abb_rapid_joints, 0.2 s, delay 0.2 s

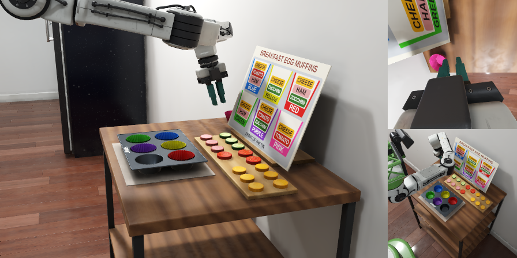R joints -7 77 -89 68 -118 86 -30, 804 384 87, 26 -7 -96, -93 -28 -23, 19. Torso joints 518. Base. Camera 699 -1043 442, 1 95 -31, 100 -1 0
MoveAbsJ [-6.6,76.7,-89.2,67.6,-118.1,85.8,-30.2], vmax, fine, tool0;
g_MoveTo 19.4;
Set_torso [517.8];
Set_base [0.0,0.0,0.0];

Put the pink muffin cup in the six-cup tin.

MoveAbsJ [-17.0,77.2,-86.1,43.7,-117.4,79.4,-42.8], vmax, fine, tool0;
Set_base [0.1,0.1,0.0];
